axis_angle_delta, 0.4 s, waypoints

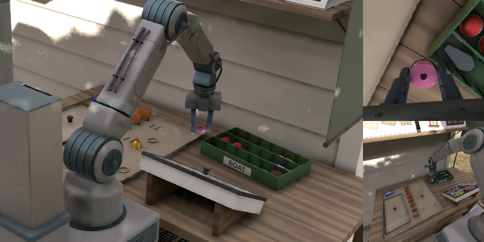R 605 51 97, 0 0 -100, 58 -81 0, 38. Base. Camera -867 -868 895, 76 51 -41, 58 -81 7

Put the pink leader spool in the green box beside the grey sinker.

position: 1.4 -8.8 -1.0; rotation: -0.01 0.00 -1.00 29.3; gripper: 3.3
base: 0.0 0.0 0.0
